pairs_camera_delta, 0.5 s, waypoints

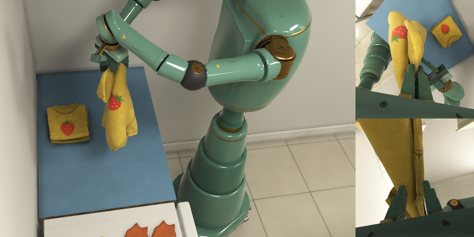R -224 -142 1701, 29 81 -52, 95 -16 27, 28. L -222 -174 1517, -10 52 85, -72 -63 29, 3. Base. Camera 1620, 10 -67 -73

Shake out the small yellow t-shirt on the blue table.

R: position x=+0 y=+0 z=+0 rotation rx=+0.0 ry=+0.0 rz=+0.0 | L: position x=+1 y=+0 z=-1 rotation rx=+0.0 ry=+0.0 rz=-0.1 grip=-3 | base forward=+0 left=+0 turn_left=+0.0
